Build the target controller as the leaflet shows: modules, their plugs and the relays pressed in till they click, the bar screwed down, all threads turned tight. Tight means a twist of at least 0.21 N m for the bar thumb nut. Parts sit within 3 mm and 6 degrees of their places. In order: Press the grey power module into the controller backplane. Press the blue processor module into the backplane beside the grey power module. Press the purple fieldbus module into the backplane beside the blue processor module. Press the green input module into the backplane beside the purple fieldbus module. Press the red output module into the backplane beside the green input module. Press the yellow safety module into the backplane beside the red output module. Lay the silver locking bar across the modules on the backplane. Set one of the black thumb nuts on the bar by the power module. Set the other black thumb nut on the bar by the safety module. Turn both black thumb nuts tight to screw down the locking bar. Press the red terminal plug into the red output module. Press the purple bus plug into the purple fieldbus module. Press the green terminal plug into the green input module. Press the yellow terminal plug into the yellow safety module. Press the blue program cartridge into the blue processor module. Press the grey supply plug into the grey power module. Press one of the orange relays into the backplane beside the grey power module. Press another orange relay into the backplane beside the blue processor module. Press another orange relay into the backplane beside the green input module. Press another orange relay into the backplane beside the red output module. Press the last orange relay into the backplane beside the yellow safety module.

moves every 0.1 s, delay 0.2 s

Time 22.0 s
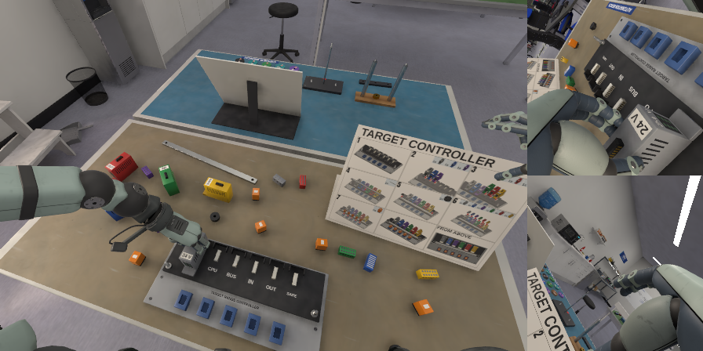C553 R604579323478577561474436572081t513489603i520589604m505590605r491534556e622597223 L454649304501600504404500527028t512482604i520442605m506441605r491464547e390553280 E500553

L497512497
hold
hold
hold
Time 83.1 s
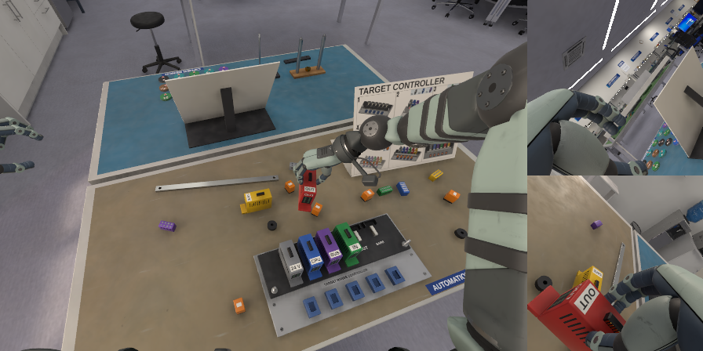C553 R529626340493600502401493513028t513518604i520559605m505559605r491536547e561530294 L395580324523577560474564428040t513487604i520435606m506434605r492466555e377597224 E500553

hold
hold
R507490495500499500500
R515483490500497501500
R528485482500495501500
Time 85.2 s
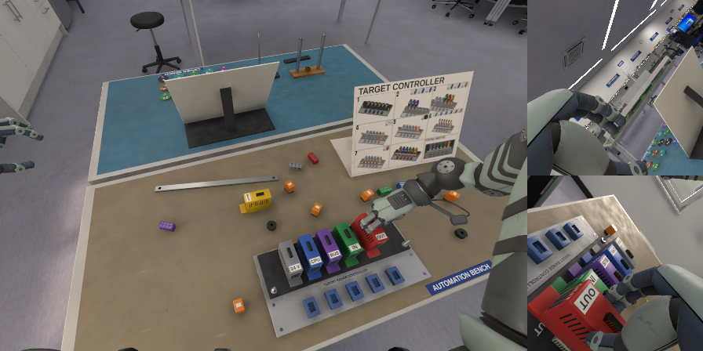C553 R569640315486599497406486470028t513518604i520559605m505559605r491536547e584543295 L395580324523577560474564428040t513487604i520435606m506434605r492466555e377597224 E500553

R500504500499500500500
R500509500
R500510500499500501500
R501508500
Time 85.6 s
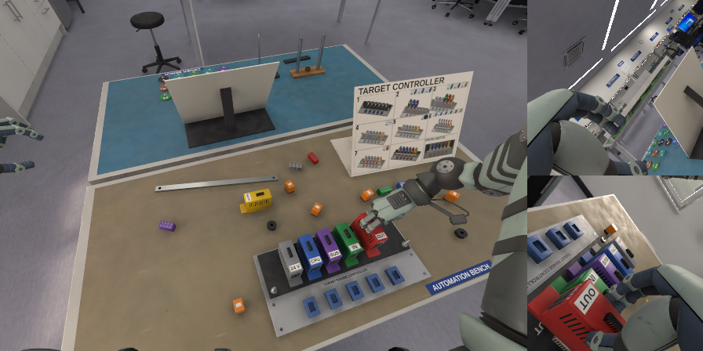C553 R569642315486599496406485471028t513518604i520559605m505559605r491536547e584545296 L395580324523577560474564428040t513487604i520435606m506434605r492466555e377597224 E500553

R503505500
R504502500500500499500
R500500499502500495500
R495500498503500491500
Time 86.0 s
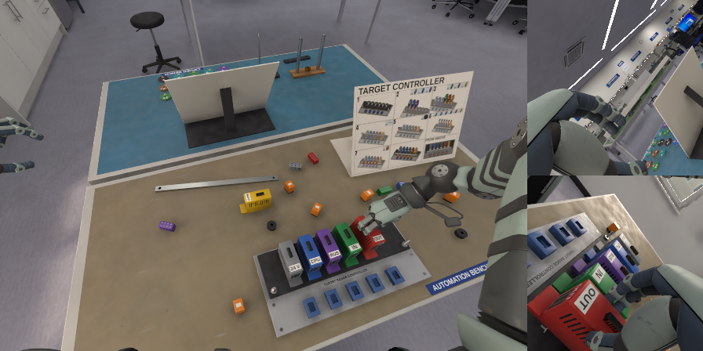C553 R570645315485599496406485471028t513518604i520559605m505559605r491536547e585548296 L395580324523577560474564428040t513487604i520435606m506434605r492466555e376597224 E500553

R492500498503500490500t503523494i498487497r500501500
R493501498503500491500
R497503499
R500505499
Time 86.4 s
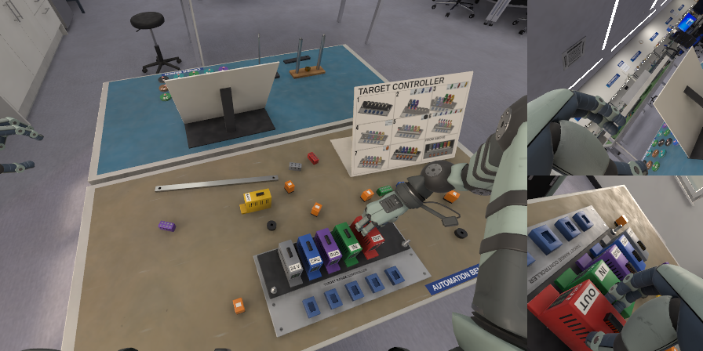C553 R568646315496600499405496470028t513518604i520559605m505559605r491536547e575542298 L395580324523577560474564428040t513487604i520435606m506434605r492466555e377597224 E500553

R501508498
R501509498
R501508499
hold
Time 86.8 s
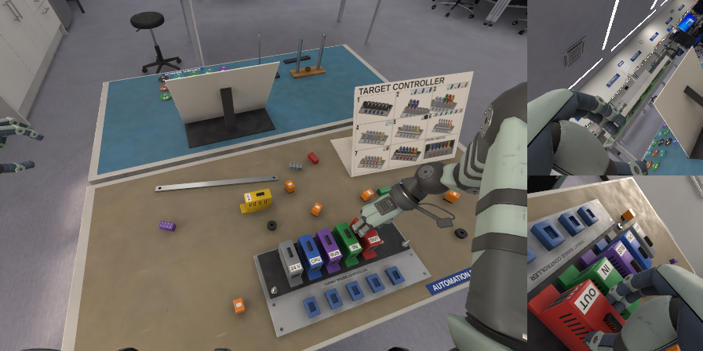C553 R567648315499600500405499470028t513517605i520558606m505558605r491537547e574544299 L395580324523577560474564428040t513487604i520435606m506434605r492466555e377597224 E500553

R502505499
hold
Rt503530490i498485495m500487495
R502508498500500500500t506545476i497476490m499478489r500499501
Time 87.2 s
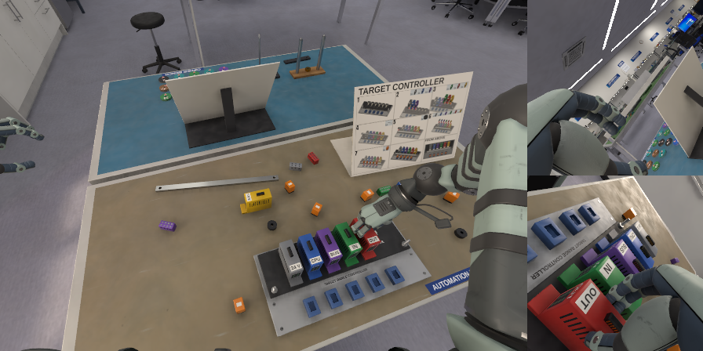C553 R567648315499600501405499470028t513517605i520558606m505558605r491537547e574544300 L395580324523577560474564428040t513487604i520435606m506434605r492466555e377597224 E500553

R501511498501499500500t508553464i497470486m498473485
R502513498t509553463
R502514498t509553463i499469486m499472485r500500499
R501512498
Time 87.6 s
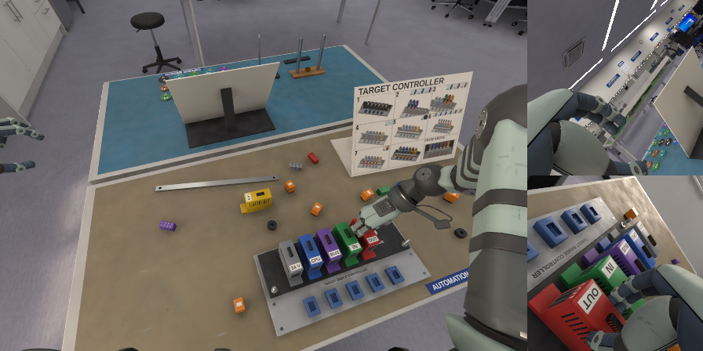C552 R568650316499600502405499469027t514518604i518558605m506557604r491536548e574545300 L395580324523577560474564428040t513487604i520435606m506434605r492466555e377597225 E500553

Rr500501499
hold
hold
R501505498500500500500t506550469i498473488m498475487
R501499499t505546475i498475490m498478490
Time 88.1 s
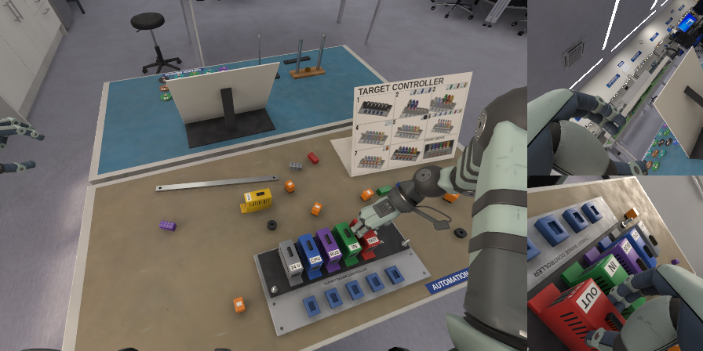C552 R568650316498600502405499469027t514518604i519558605m506557604r491536547e575545301 L395580324523577560474564428040t513487604i520435606m506434605r492466555e377597225 E500553

R501497499t505543479i498477492m499479491
R500496499t504540481i499478492m498480491
R501496498t503539483i498479493m495481492
R501496498t502538484i498480493
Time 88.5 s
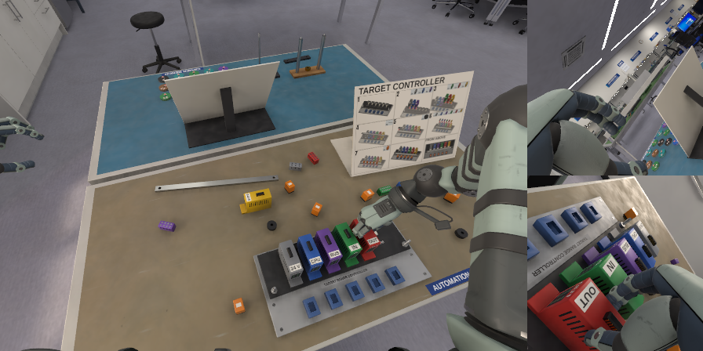C553 R567649315498600502405499469027t515518604i520558605m510558605r491537547e574544299 L395580324523577560474564428040t513487604i520435606m506434605r492466555e377597224 E500553

Rt502537484i497481493m496482492
Rt503536485
Rt502528491i498485496m499486495
R500498499t500510498i500495499m500495498
R501499499t500499500i500501500m501500500
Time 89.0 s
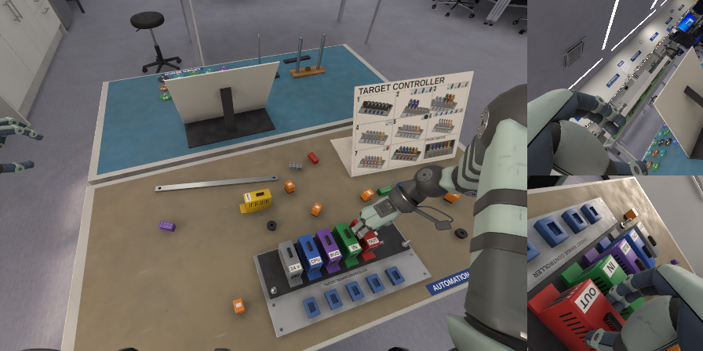C553 R567649315498600502405499469029t514517605i519559606m506558605r491537547e574544299 L395580324523577560474564428040t513487604i520435606m506434605r492466555e377597224 E500553

Rm500501500
R501499499i500501500m500501500
Rt500500499m500501500
R501497499t500498500i500503500m500503500
R500488499500501500500t500494499i500506499m500507499r500499502
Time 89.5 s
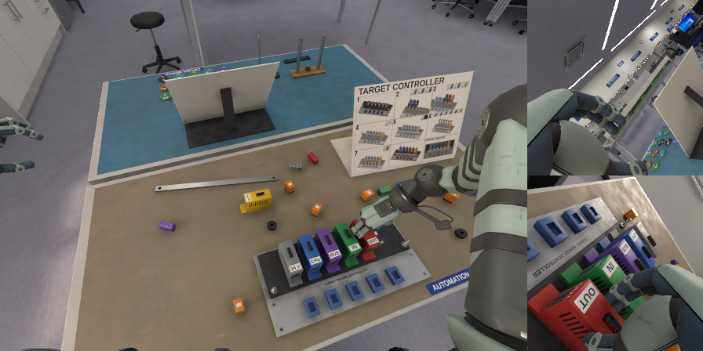C553 R567649315498600502405499469033t514515604i520561606m507560606r491537547e574544299 L395580324523577560474564428040t513487604i520435606m506434605r492466555e377597224 E500553

R498478500t499495500i500507499m499508499r500498505
R491474502500505500500t499498500i500504500m499504500r500498505
R484477506500510500500t499501500i500501500m499500500r500498505
R477483509500515501500i500499500r500499504
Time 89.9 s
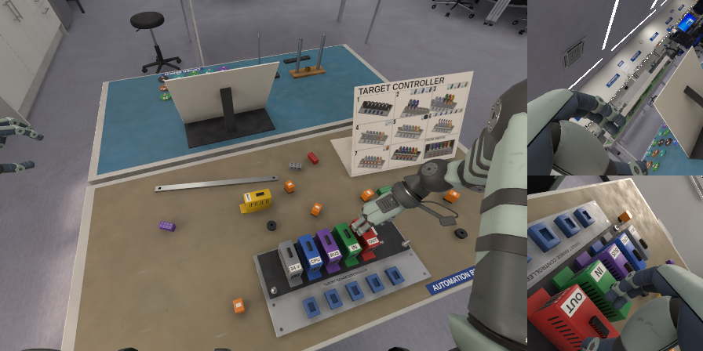C553 R566641316499600502404499472044t513511604i520567605m506568605r492535551e572538297 L395580324523577560474564428040t513487604i520435606m506434605r492466555e377597224 E500553

R472489511499518501500t500499500i500501500m500502500r500500503
R469494513499519500500t500495500i500505500m500506500
R469497513500519500500t500493500i500507500m500507500r500500501
R468499513500519500500
